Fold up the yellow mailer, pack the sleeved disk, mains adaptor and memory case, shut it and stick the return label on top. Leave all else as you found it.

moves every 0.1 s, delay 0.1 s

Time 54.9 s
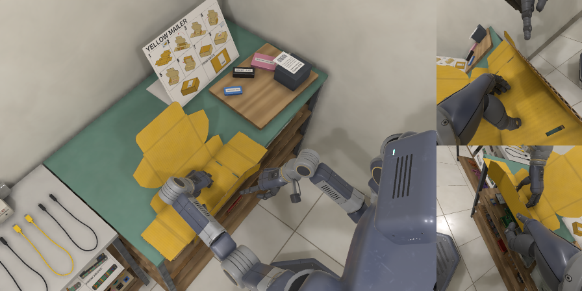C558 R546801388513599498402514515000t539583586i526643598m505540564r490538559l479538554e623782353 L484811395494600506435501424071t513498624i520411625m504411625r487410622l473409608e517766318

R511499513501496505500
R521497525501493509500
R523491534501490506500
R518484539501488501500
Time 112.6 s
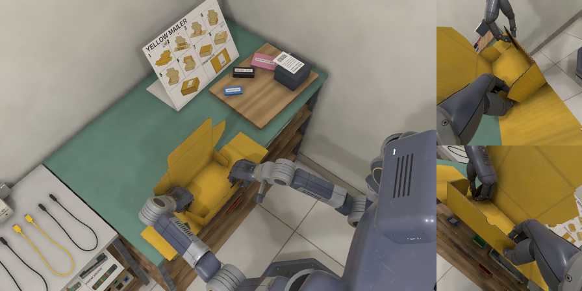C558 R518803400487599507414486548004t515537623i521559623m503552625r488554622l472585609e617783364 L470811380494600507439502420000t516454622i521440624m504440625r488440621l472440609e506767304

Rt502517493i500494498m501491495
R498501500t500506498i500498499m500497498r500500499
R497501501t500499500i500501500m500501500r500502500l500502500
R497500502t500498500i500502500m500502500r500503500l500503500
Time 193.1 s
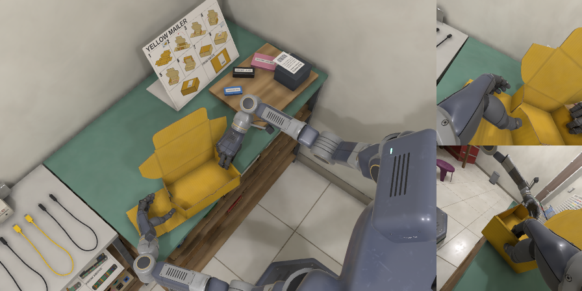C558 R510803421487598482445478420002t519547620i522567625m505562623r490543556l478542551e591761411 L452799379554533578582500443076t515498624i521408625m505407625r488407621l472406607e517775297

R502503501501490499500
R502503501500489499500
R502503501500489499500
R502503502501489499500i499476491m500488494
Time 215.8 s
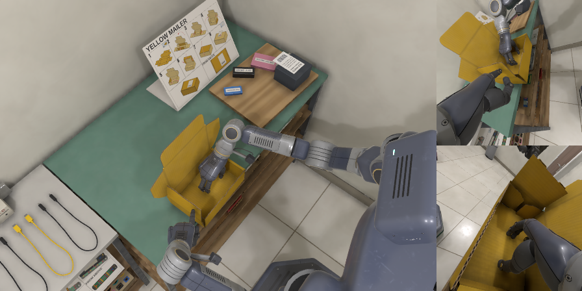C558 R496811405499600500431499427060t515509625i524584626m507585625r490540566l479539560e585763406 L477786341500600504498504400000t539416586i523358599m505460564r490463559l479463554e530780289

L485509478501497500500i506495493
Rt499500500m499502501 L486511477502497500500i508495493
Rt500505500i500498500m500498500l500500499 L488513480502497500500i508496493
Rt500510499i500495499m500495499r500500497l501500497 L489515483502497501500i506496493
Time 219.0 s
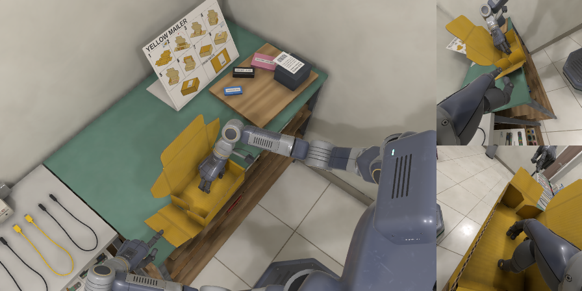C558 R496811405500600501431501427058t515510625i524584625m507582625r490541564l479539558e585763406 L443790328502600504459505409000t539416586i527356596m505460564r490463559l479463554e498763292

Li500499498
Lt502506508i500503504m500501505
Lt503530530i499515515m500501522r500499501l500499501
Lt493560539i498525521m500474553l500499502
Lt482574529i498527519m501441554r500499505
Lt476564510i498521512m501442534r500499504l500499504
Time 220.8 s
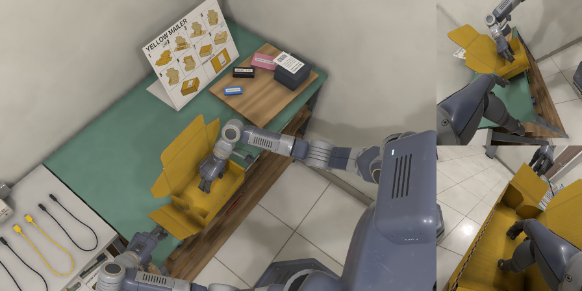C558 R496811405500600501431501427058t515510625i524584625m507582625r490541564l479539558e585763406 L452793338508598518459520411096t515512623i524396625m506394625r490460566l479461559e504768294

L516489523511502495500
L515491522510502495500
L515493521510502495500m501499500
L515496521508502496500
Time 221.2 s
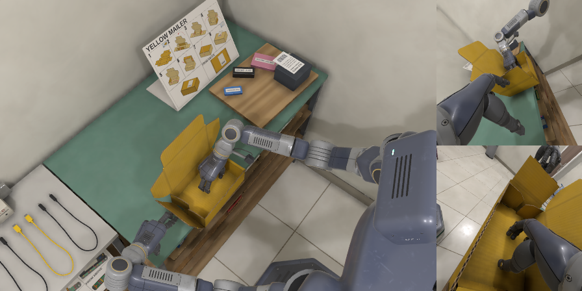C558 R496811405500600501431501427058t515510625i524584625m507582625r490541564l479539558e585763406 L459788349516593533459537417096t515512623i524396625m506394625r490460566l479461559e507769297

L515498521507502496500
L514499521506502497500m500499500
L513499519506502497500i500497499
L509499512i500496499
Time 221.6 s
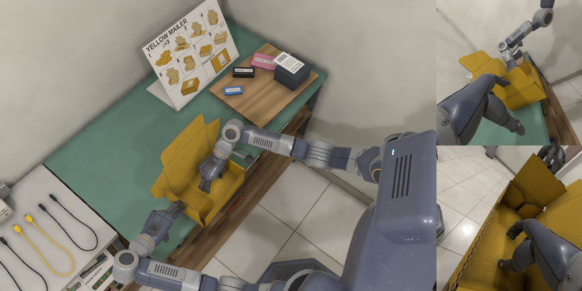C558 R496811405500600501431501427058t515510625i524584625m507582625r490541564l479539558e585763406 L465786358522588543459548422096t515512623i524397625m507393625r490460566l479461559e511771300

hold
Li501496499
hold
L501501502501500500500t500496501i500504500m500505500
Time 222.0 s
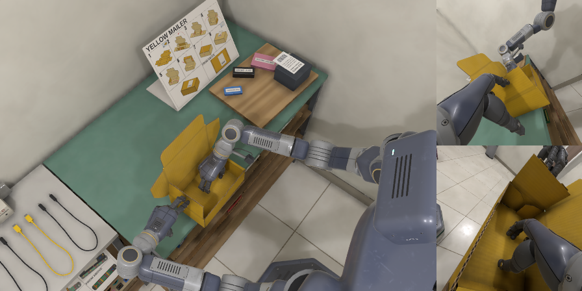C558 R496811405500600501431501427058t515510625i524584625m507582625r490541564l479539558e585763406 L468786361524586545459551424096t515512623i524395625m507393625r490460566l479461559e512771301

L506501510503501499500t500489501i500514501m500513500
L512502518504501497500t500489501i500516501
L513504519504501497500t500487500i500513500m500512500
L511506516504501498500t500489500i500512500m500512500
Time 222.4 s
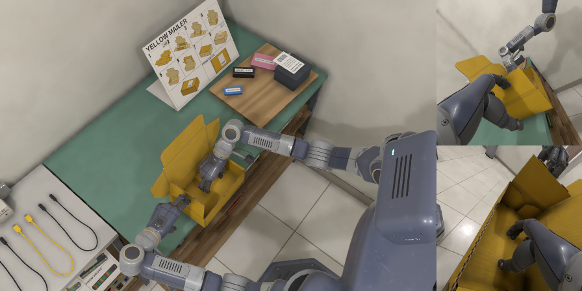C558 R496811405500600501431501427058t515510625i524584625m507582625r490541564l479539558e585763406 L470786365527583548460555427081t515502624i524408625m507404625r490460566l479461559e513772301

L508509513503501498500t500488500i500513500m500512500
L507511512502501499500t500487500i500513500m500512500
L506511509501501500500t500489500i500512500m500512500
L506512508t500490500i500505500m500512500
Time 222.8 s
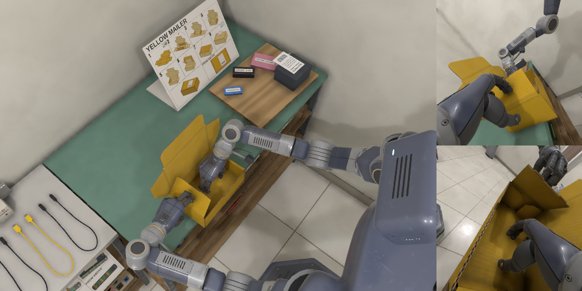C558 R496811405500600501431501427058t515510625i524584625m507582625r490541564l479539558e585763406 L474789371530580552460560431052t515488625i524423625m506419625r490460566l479461559e515772303

L505512507t500491500i500504500m500505500
L504512506499501501500t500497500i500504500m500505500
L503510505497501502500t500497500
L503509505496501502500t500497499i500502499
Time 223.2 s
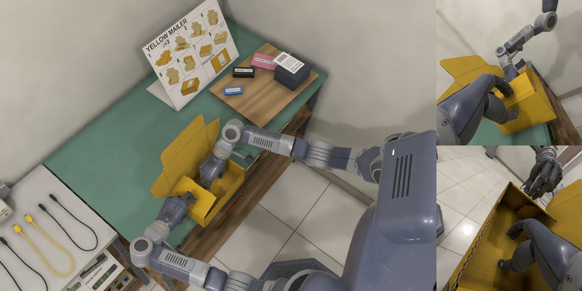C558 R496811405500600501431501427058t515510625i524584625m506582625r490541564l479539558e585763406 L476793373530580552460560431033t515477625i524429625m506429625r490460566l479461559e516772303

L503509505495501503500t501487497i499505499m499507498r500500498l500500498
L503508505494501504500t500490498m500505499r500500497l501500497
L503508506492501505500t500496499i500501500m500503499r500500497
L504509507490501505500r500500497l501499498
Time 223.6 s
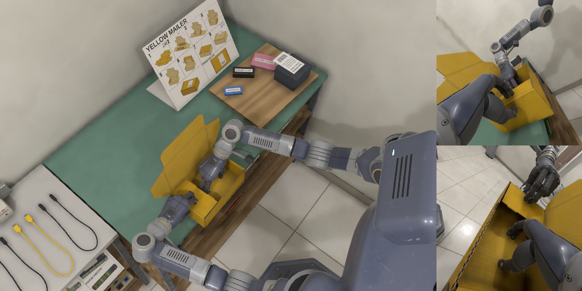C558 R496811405500600501431501427058t515510625i524584625m506582625r490541564l479539558e585763406 L476796375528584547456554428025t515473623i523434625m506432625r490460564l479461557e516772303

L505510508488501507500r500499498
L506511508486501508500t500496500m500501501l500499499
L505512507484501509500
L504511506483501509500t501493499
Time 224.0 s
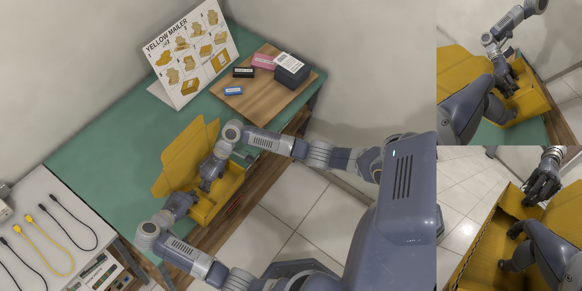C558 R496811405500600501431501427058t515510625i524584625m506581625r490541564l479539558e585763406 L477798376519593532451537421028t515476624i523433625m507433624r490459561l479460555e516772305

L503509504483501510500
L502508503483501510500t502491498
L502506502484501510500t502491499i500501500r500500499
L501504502485501509500t502490499i500502500m499503499r500499498l500500499
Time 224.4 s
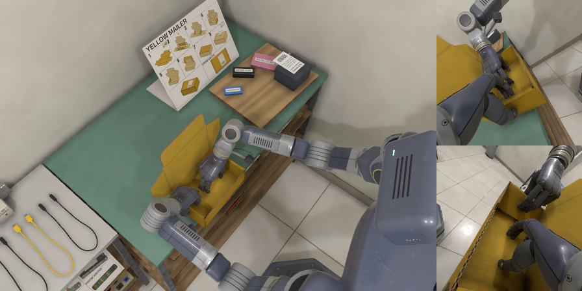C558 R496811405500600501431501427058t515510625i524584625m506582625r490541564l479539558e585763406 L477801377505600508446509416028t515476624i524433625m507432625r490459561l479460555e514770307

L501503501488501507500t502489499i500503500m499504499
L501502501492501505500t501488498i499504500m500505499r500499498l500499498
L500502501496500503500t501490498r499499498l500499498
Lt501493499i500501500m500503500r499499497l500499498
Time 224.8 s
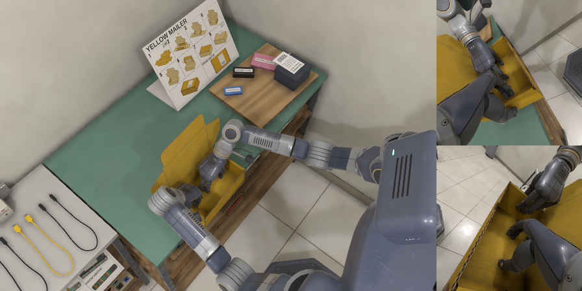C558 R496811405500600501431501427058t515510625i524584625m506582625r490541564l479539558e585763406 L477802376494599491445489417024t515473624i523435625m506434625r490458559l478459554e513769310

L500501500t501495499i500499500m500501500
Lt500497499i501498500m499500500r500501500l501500500
Lt500498499m500499500r500501502l501501502
Lt501494499i500501500m500501500r500501503l501501503
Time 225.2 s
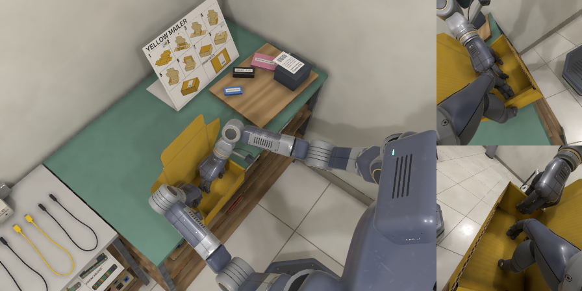C558 R496811405500600501431501427058t515510625i524584625m506582625r490541564l479539558e585763406 L477802376493599490445488417024t515473624i523435625m506434625r490458557l478458552e513768310

L499501500500501500500t502481495i499507498m500508498
L498501500499501500500t502479494i499508498m500509497
L498501500499501501500t502478493i499509497m499510496
L498501501t501478493i499507498m499509497l500500499
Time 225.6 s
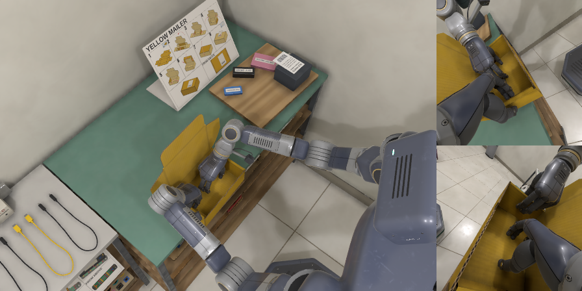C558 R496811405500600501431501427058t515510625i524584625m506582625r490541564l479539558e585763406 L476802376493599489444487418018t516470624i523438624m506437624r490459560l479460555e513768310

L497500500500501500500t501478492i499508498m499510496r500500499
L496500500501501499500t501477492
L496500499505501497500t501476491i499510497m500513495
L496499499510500494500t501475491i498511497
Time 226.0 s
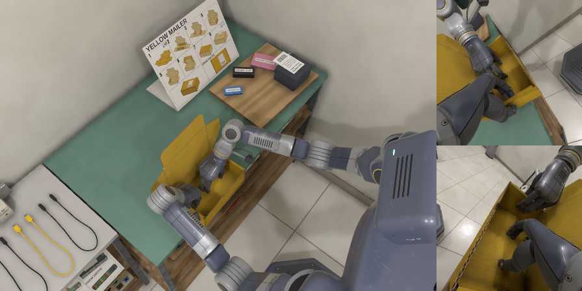C558 R496811405500600501431501427058t515511625i524584625m506582625r490541564l479539558e585763406 L476802376494599490442488419017t516469623i523438624m506437625r490459559l478460554e512768310

L496499498512500492500t501475490i498512496m499514494
L496498498512500492500t501474490i498512496r500499499l500500499
L497498499510500493500t501474489i498513495m499514494
L497498500508499494500
